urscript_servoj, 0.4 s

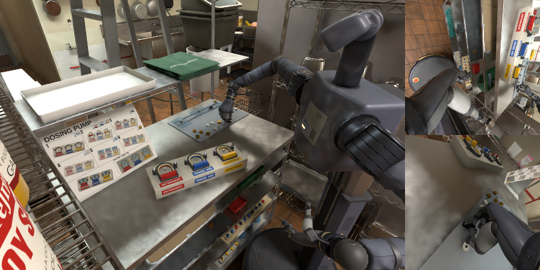R joints 99 97 -135 71 146 -60 -109, 311 -603 17, 0 0 -100, 56 83 0, 1, tips 18 34 105, 19 58 107, 6 43 71, -10 40 63, -21 39 56. L joints -53 23 28 138 91 -79 61, 194 175 102, -13 -99 -5, -51 3 86, 96, tips 15 12 123, 21 -106 124, 4 -106 125, -13 -107 122, -28 -104 102. Torso joints 780. Base. Camera 531 671 771, -4 -83 -56, -100 6 -1
servoj([1.7314, 1.6907, -2.3561, 1.2385, 2.5428, -1.0557, -1.8978]) # right
rq_move(251) # right
set_thumb([0.018, 0.034, 0.105]) # right
set_index([0.019, 0.058, 0.107]) # right
set_middle([0.006, 0.043, 0.071]) # right
set_ring([-0.010, 0.040, 0.063]) # right
set_little([-0.021, 0.039, 0.056]) # right
servoj([-0.9176, 0.4066, 0.4830, 2.4084, 1.5827, -1.3726, 1.0674]) # left
rq_move(0) # left
set_thumb([0.015, 0.012, 0.123]) # left
set_index([0.021, -0.106, 0.124]) # left
set_middle([0.004, -0.106, 0.125]) # left
set_ring([-0.013, -0.107, 0.122]) # left
set_little([-0.028, -0.104, 0.102]) # left
set_torso([0.780])
set_base([0.000, 0.000, 0.0000])

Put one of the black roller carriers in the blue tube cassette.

servoj([1.6994, 1.7774, -2.2155, 1.4340, 2.3856, -0.9344, -1.6028]) # right
rq_move(255) # right
set_thumb([0.019, 0.039, 0.103]) # right
set_index([0.019, 0.053, 0.105]) # right
set_middle([0.006, 0.043, 0.067]) # right
set_ring([-0.010, 0.040, 0.059]) # right
set_little([-0.021, 0.040, 0.053]) # right
servoj([-0.9166, 0.4073, 0.4828, 2.4075, 1.5830, -1.3727, 1.0680]) # left
set_base([0.000, 0.000, 0.0001])
